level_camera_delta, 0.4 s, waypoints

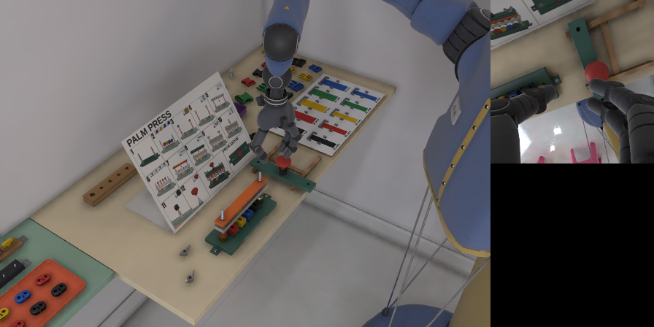R 82 1015 1218, 1 100 1, 87 -1 50, 46, tips 0 -35 176, 15 33 178, -15 33 178. Camera 1156, 0 65 76, 100 0 0

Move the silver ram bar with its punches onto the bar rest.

R472485460500550500501t500500500i500501500m500500500
